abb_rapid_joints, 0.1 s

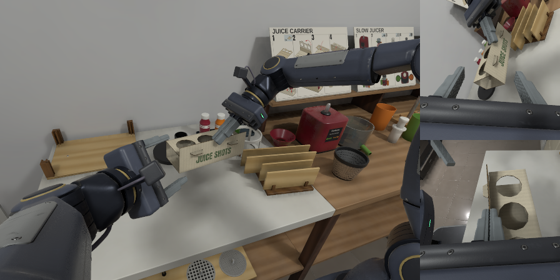R joints -11 24 -6 88 36 71 84, 480 -44 248, -3 78 -62, 100 0 -5, 1. L joints 60 -3 50 124 73 55 6, 422 111 279, 49 -83 -27, -62 -11 -77, 80. Torso joints 479. Base. Camera 91 246 569, 69 -46 -56, -53 -84 5
T_ROB_R: MoveAbsJ [-11.4,24.3,-6.0,87.6,36.1,70.5,84.5], vmax, fine, tool0;
T_ROB_R: g_MoveTo 0.5;
T_ROB_L: MoveAbsJ [60.3,-3.0,50.4,123.6,72.7,54.8,6.3], vmax, fine, tool0;
T_ROB_L: g_MoveTo 80.0;
Set_torso [478.9];
Set_base [0.0,0.0,0.0];

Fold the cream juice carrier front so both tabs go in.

T_ROB_R: MoveAbsJ [-12.3,24.1,-7.3,93.2,37.1,58.8,85.0], vmax, fine, tool0;
T_ROB_R: g_MoveTo 0.0;
T_ROB_L: MoveAbsJ [59.6,-3.3,51.2,123.3,71.2,51.4,17.2], vmax, fine, tool0;
Set_base [0.1,0.0,0.0];
